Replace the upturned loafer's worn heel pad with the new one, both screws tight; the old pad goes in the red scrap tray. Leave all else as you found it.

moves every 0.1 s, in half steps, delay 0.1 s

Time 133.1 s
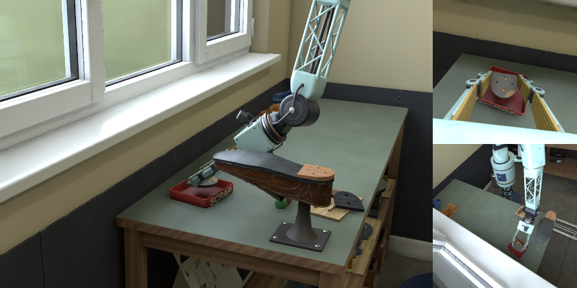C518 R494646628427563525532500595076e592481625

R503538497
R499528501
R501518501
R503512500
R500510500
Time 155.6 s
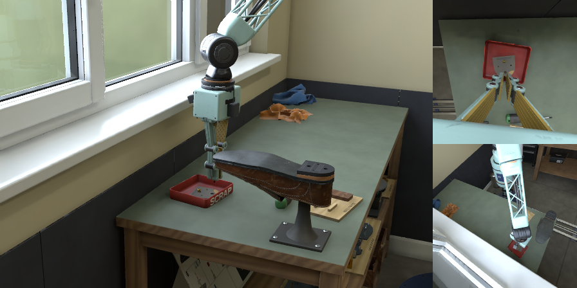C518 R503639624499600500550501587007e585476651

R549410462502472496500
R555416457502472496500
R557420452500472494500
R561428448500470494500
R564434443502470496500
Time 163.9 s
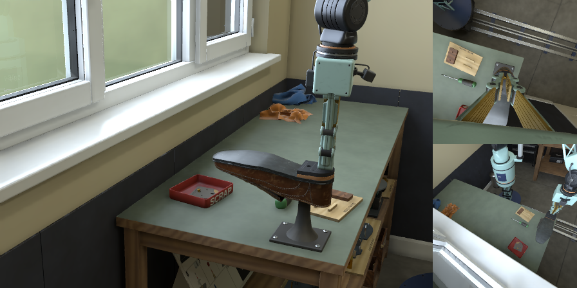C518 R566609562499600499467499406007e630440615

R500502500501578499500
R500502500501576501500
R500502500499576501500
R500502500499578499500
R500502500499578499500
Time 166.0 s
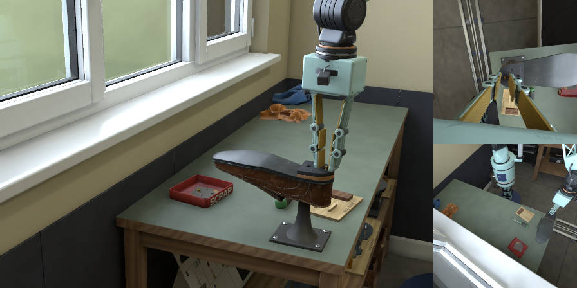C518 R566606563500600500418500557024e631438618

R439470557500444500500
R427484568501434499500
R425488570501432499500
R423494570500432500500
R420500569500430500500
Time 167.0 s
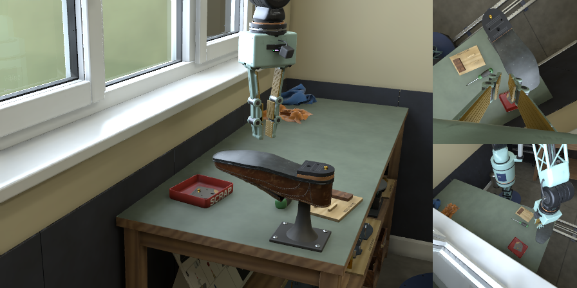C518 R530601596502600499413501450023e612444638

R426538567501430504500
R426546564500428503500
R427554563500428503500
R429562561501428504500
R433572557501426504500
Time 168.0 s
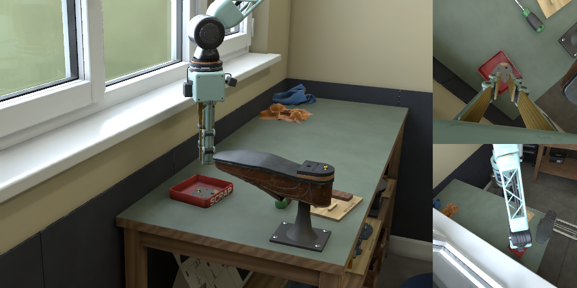C518 R494632627503600500528499404024e583477653

R500558500500484506500
R506538497
R504518496
hold
hold
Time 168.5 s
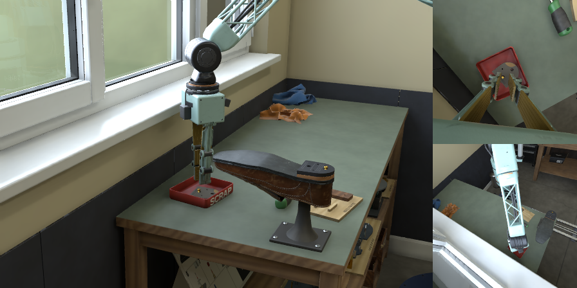C518 R493646628501600500543499410023e579486653

R501500499
hold
hold
R501500499
hold
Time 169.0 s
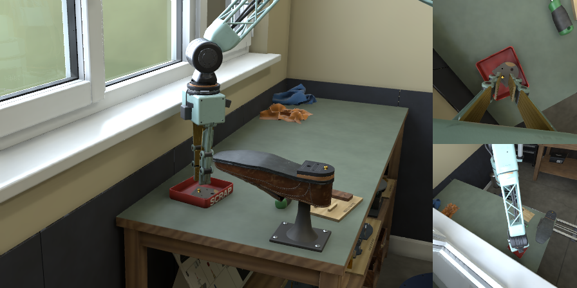C518 R493646628500600500543500410023e580485653

hold
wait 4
R496510501
R493518504
R490526504
R490526504
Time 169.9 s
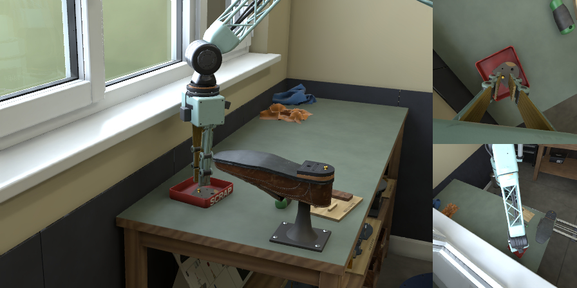C518 R492648628500600500543500410023e579487653

R493522501
R497516503
R500510500
R500508500
hold
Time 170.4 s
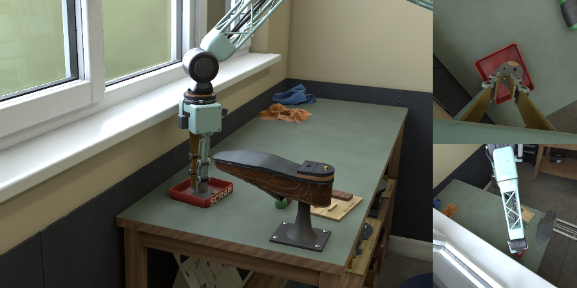C518 R491653629500600500543500410023e577492653

hold
R500498500500500500476
hold
hold
hold
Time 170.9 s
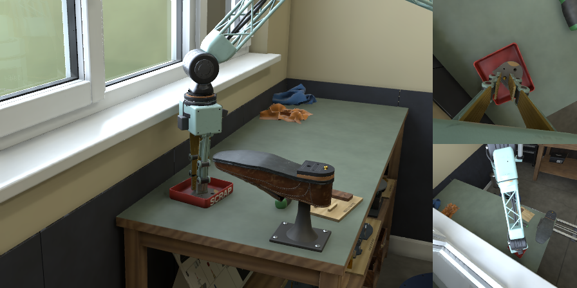C518 R491653629500600500543500410023e577492653

hold
hold
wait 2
R500494500
R501484499
R510468496
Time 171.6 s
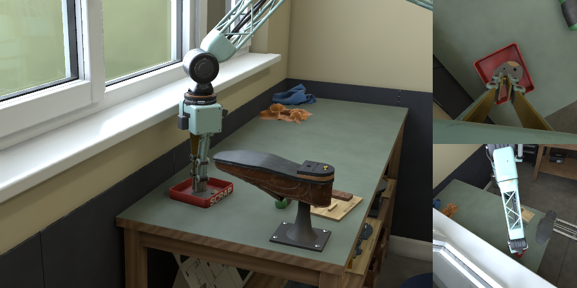C518 R491652629500600500543500410008e577492653

R524456491500494500500
R547450489500474500500
R566450485501450499500
R577456483501436499500
R577458480502430496500
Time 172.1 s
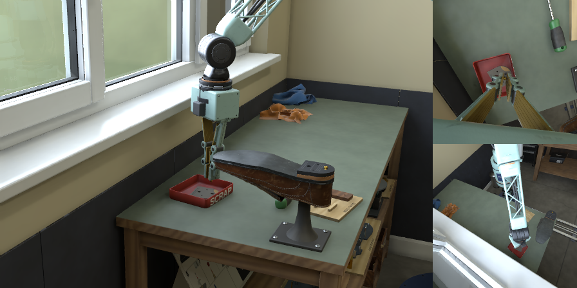C518 R502641626498600499564501423008e584477652

R574458477503428494500
R572458474503426494500
R570458470502426496500
R570458467502428496500
R568458461502428496500
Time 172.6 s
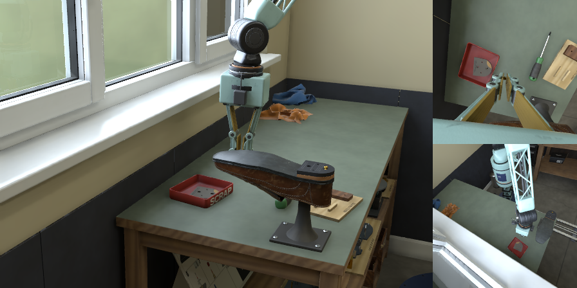C518 R523629618498600500599502486008e598456646

R565458458502428496500
R562458455500426494500
R561458454500426494500
R560460450502426496500
R557460447500428497500
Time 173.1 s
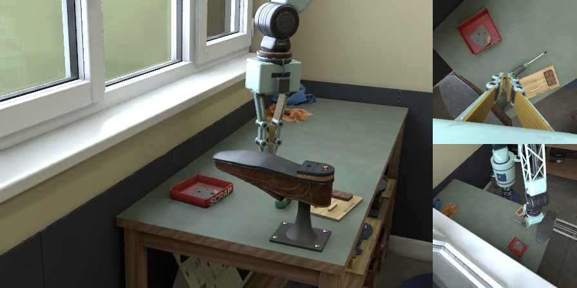C518 R538619608499600500589501545008e608446641

R556460442500428497500
R553460442500428497500
R552462441500428497500
R552462438500428497500
R550462437499426496500
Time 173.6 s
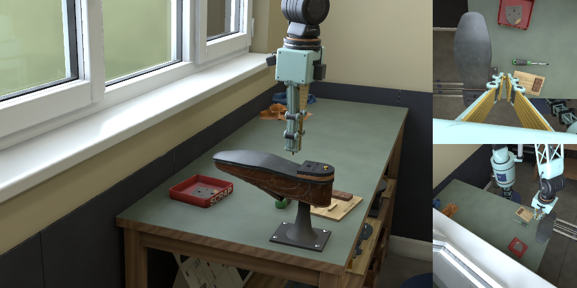C518 R553608593499600501542500591008e621437634

R547464437500428497500
R546466435500428497500
R545468434500430497500
R533480439499438499500
R520500448497450497500
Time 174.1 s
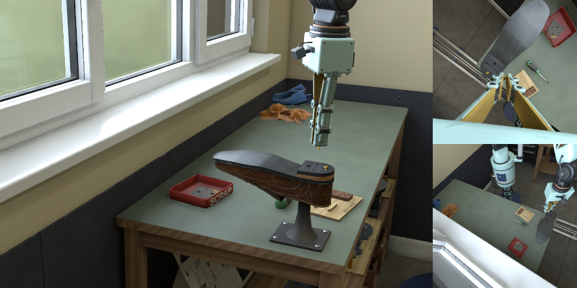C518 R565599576499600501477499597008e632432626

R503516468497472497500
R489522485
R489514497
hold
hold
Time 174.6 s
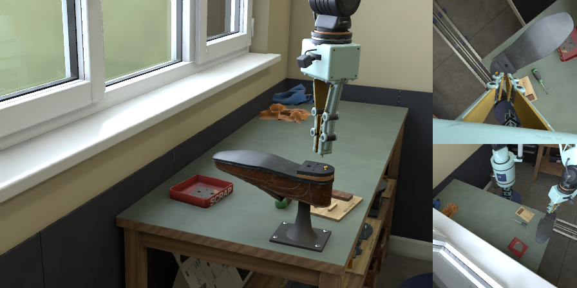C518 R565602570501600500461500592008e631435621

hold
R500502500
hold
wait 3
R492504497
R482508492
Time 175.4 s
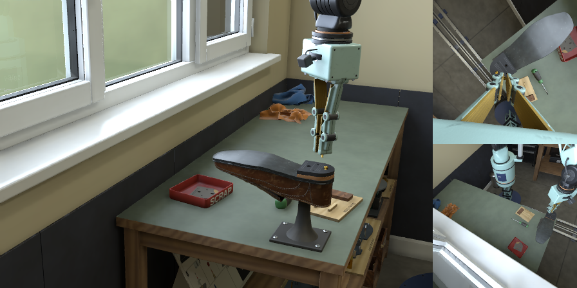C518 R565602570500600500461500592008e631435622

R472512488
R469512485
R472514488
R479516492
R489514494
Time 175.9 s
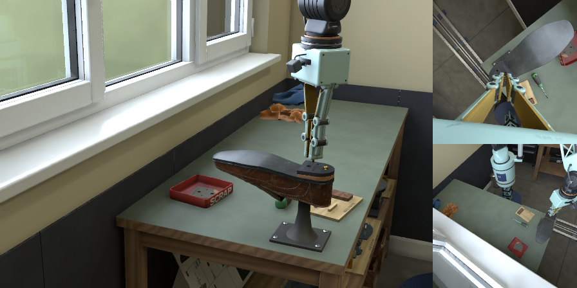C518 R559605567501600500461500592008e627440619

R497510497
R500510500
R500512500
R500510500
hold
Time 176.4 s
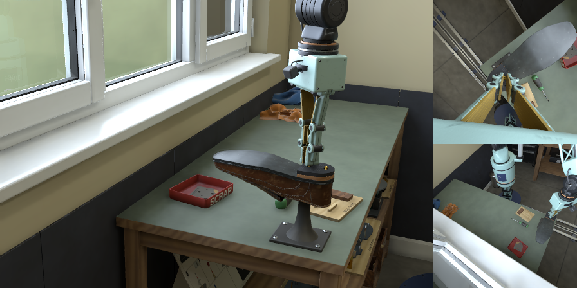C518 R557608566500600500461500592008e625443618

R500502500
hold
hold
R500502500500532500500
R500502500500564500500
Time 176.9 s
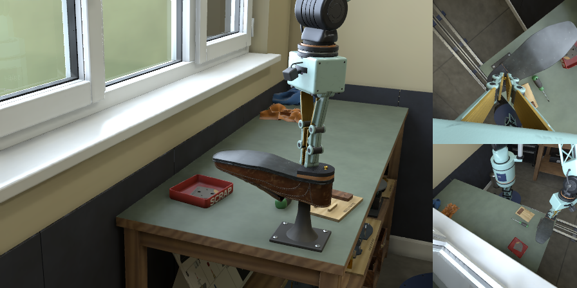C518 R557609566500600500461500592007e625443618

R500502500500578500500
R500502500500578500500
R500502500501578499500
R500502500500578500500
R500502500500578500500
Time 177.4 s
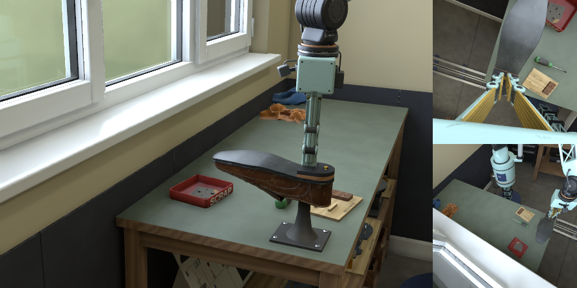C518 R557609566500600500532500595007e625443618

R500502500500578500500
R500502500500578500500
R500502500500578500500
R500502500500578500500
R500502500500578500500
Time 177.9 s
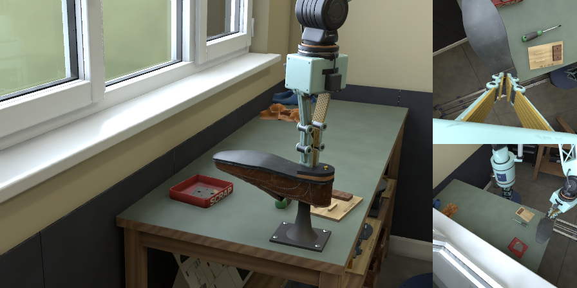C518 R557609566499600500583500555007e625443618

R500502500500578500500
R500502500500576500500
R500502500499576499500
R500502500500578500500
R500502500500578500500
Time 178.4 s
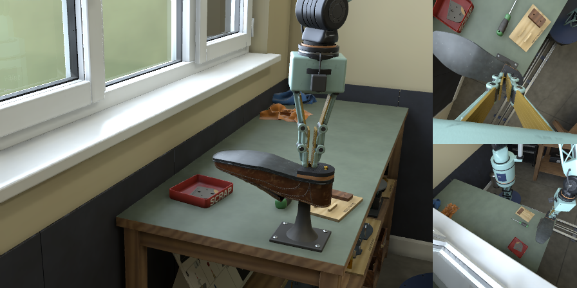C518 R557609566500600500598500480007e625443618

R500502500500578500500
R500502500499578499500
R500502500500578500500
R500502500501578499500
R500502500500578500500
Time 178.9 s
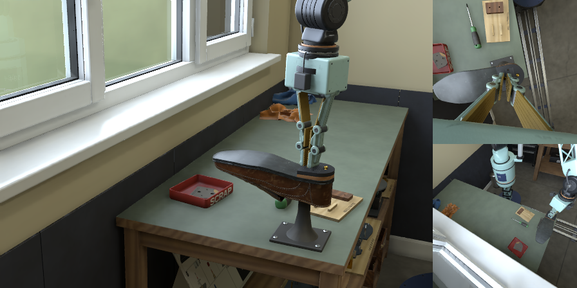C518 R557609566500600500565500424007e625443618

R500502500500578500500
R500502500500578500500
R500502500500578500500
R500502500500576500500
R500502500500578500500
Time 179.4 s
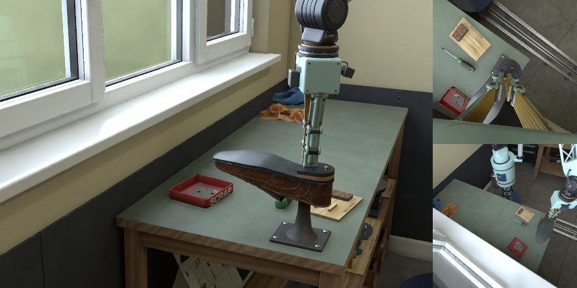C518 R557609566500600500498500400007e625443618

R500502500500578500500
R499502501500578500500
R500502500500576500500
R500502500500576500500
R500502500500578500500
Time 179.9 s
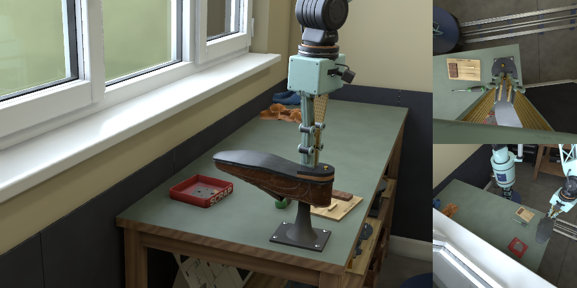C518 R557609566500600500433500426007e625443618

R499502501500578500500
R499502501500578500500
R500502500500578500500
R500502500500578500500
R500502500500578500500
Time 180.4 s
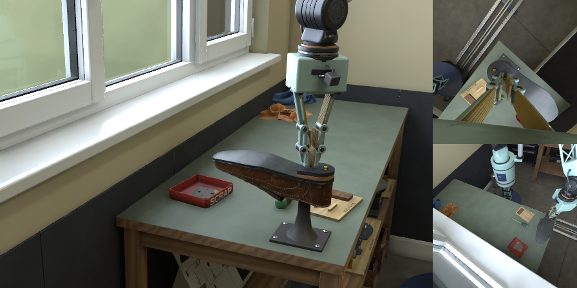C518 R557609566500600500401500489007e625443618

R500502500500578500500
R500502500500578500500
R500502500500572500500
R500502500500546500500
R500500500500516500516
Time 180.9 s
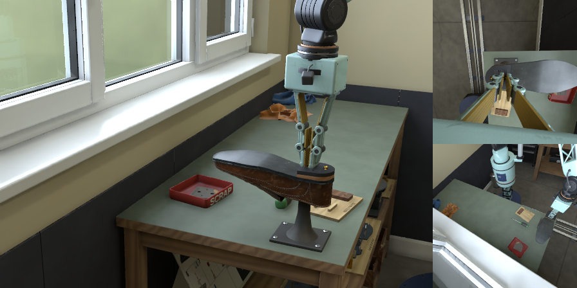C518 R557609566500600500418500557007e625443618

hold
hold
hold
hold
hold
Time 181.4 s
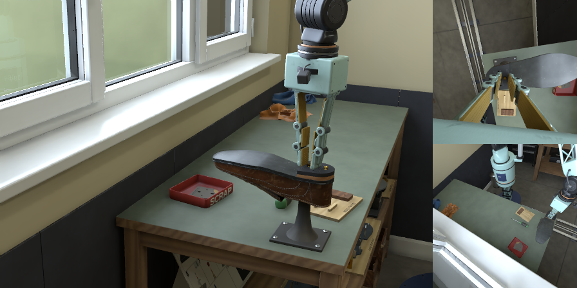C518 R557609566500600500422500563023e625443618

hold
hold
R498478507
R497456520500498500527
R493448551500494500500
R487462580500490500500
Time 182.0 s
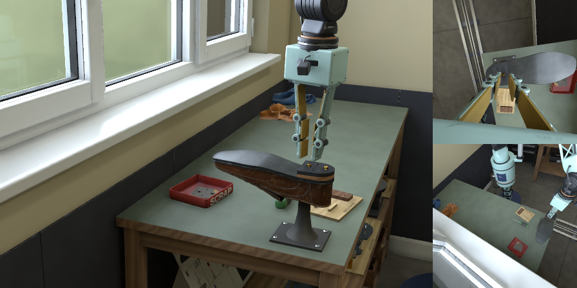C518 R556602571499600500421500561027e627438623

R487480603499488499500
R491490607500488500500
R494504604501490499500
R495516603501490499500
R498532600503488500500
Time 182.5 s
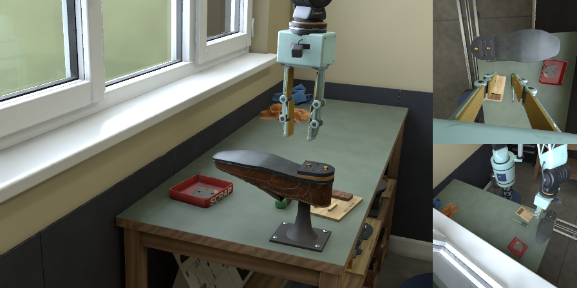C518 R554600595500600498415500553050e626431636

R504546598503488500500
R506558588503490500500
R507568581503490500500
R509580571503488500500
R508584558501490501500
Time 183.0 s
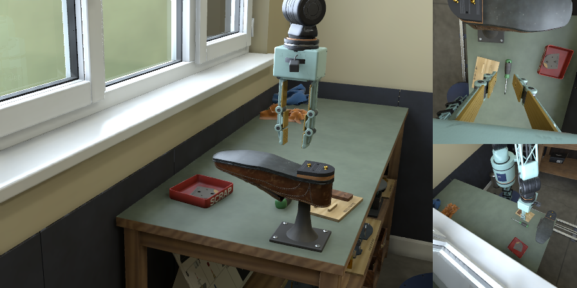C518 R555615619500600498410501544050e619433647

R503588538501492501500
R499586517501494501500
R495582494
R491572481
R491558478
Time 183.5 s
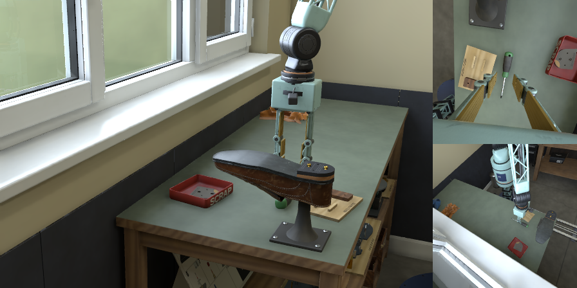C518 R555637625500600498408501539050e606446647

R493544484
R497524491
R499506496
hold
hold
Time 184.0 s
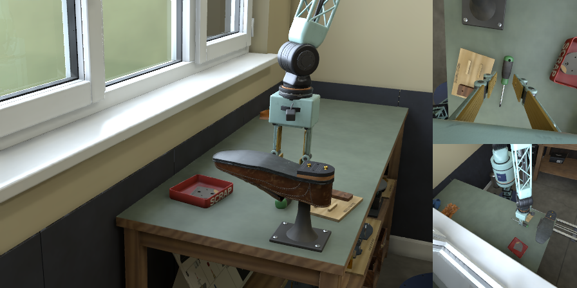C518 R554645622499600499408500539050e601454642

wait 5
R499500501
hold
hold
hold
R495512491
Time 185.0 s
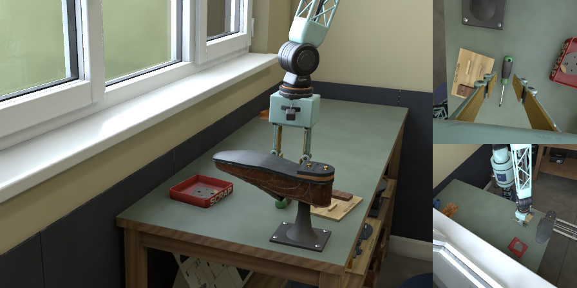C518 R554645622499600498408500539050e601454643

R491526484500504500500
R487540480501506499500
R487542480500506500500
R492536486
R497528494
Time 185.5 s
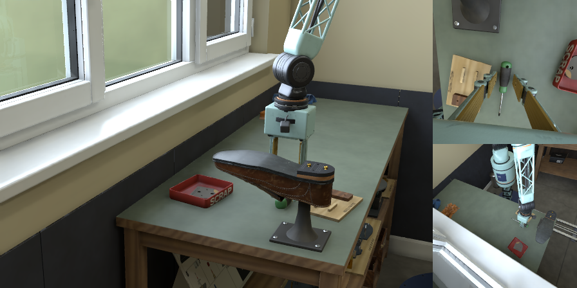C518 R551653618500600499409501542050e598461639

R499514499
R500508500
hold
R500500500
hold
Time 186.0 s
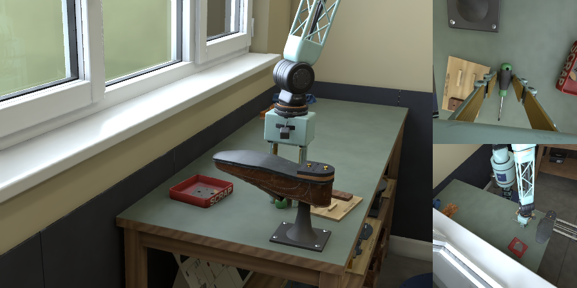C518 R551656617499600498409500542050e596464638

R500500500500500500460
R500500500500500500460
R500500500500500500460
R500500500500500500460
R500500500500500500467
hold
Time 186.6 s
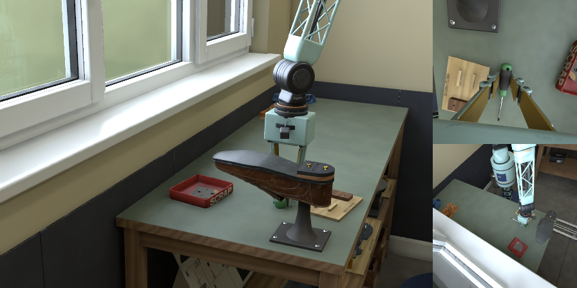C518 R551656617499600498409500542032e596464638

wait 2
R501488501492500500500
R501474504484500501500
R504468507480500502500
R501472507480500502500
R501476507480498502500
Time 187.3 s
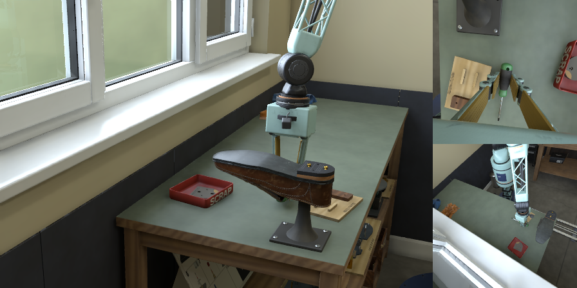C518 R552651618497599489409502542032e597460643

R501476507483498502500
R501476507483500502500
R503476506483500502500
R503478509481498504500
R504478510483498505500
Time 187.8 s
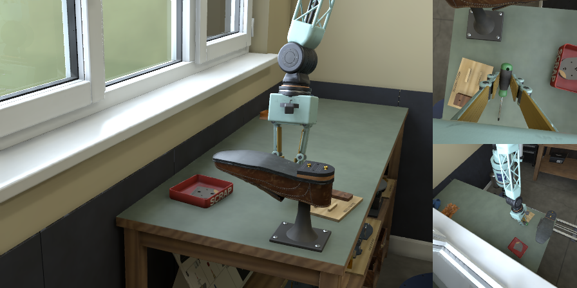C518 R552645620494596473409506541032e597453655

R505478511483500505500
R504478510483500505500
R505478511481500506500
R507474516478500509500
R509468519474500513500
